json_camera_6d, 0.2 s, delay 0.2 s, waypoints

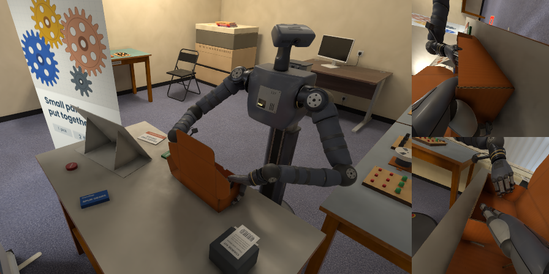R -27 173 1222, 24 76 61, 61 37 -70, 19, tips 56 104 74, 26 142 99, 5 134 117, -15 129 111, -40 123 85. L 93 261 1047, -54 84 6, 65 46 -61, 11, tips 15 -14 123, 20 -42 122, 5 -37 109, -10 -37 110, -27 -47 109. Base. Camera 1559, 3 -87 -49
{"right": {"position": [-0.027, 0.173, 1.222], "rotation": [0.753, -0.538, 0.379, 0.614, 0.367, -0.698], "gripper": 0.019, "thumb": [0.056, 0.104, 0.074], "index": [0.026, 0.142, 0.099], "middle": [0.005, 0.134, 0.117], "ring": [-0.015, 0.129, 0.111], "little": [-0.040, 0.123, 0.085]}, "left": {"position": [0.093, 0.261, 1.047], "rotation": [0.537, 0.287, 0.793, 0.647, 0.462, -0.606], "gripper": 0.011, "thumb": [0.015, -0.014, 0.123], "index": [0.020, -0.042, 0.122], "middle": [0.005, -0.037, 0.109], "ring": [-0.010, -0.037, 0.110], "little": [-0.027, -0.047, 0.109]}, "base": [0.000, 0.000, 0.000]}

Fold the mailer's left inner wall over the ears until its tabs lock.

{"right": {"position": [-0.026, 0.175, 1.225], "rotation": [0.750, -0.549, 0.369, 0.617, 0.380, -0.689], "gripper": 0.018, "thumb": [0.055, 0.103, 0.076], "index": [0.026, 0.143, 0.097], "middle": [0.004, 0.133, 0.118], "ring": [-0.015, 0.129, 0.111], "little": [-0.040, 0.123, 0.085]}, "left": {"position": [0.091, 0.262, 1.049], "rotation": [0.506, 0.324, 0.799, 0.631, 0.493, -0.599], "gripper": 0.000, "thumb": [0.015, -0.019, 0.122], "index": [0.020, -0.042, 0.121], "middle": [0.005, -0.033, 0.105], "ring": [-0.009, -0.035, 0.110], "little": [-0.027, -0.047, 0.109]}, "base": [0.000, 0.000, 0.001]}
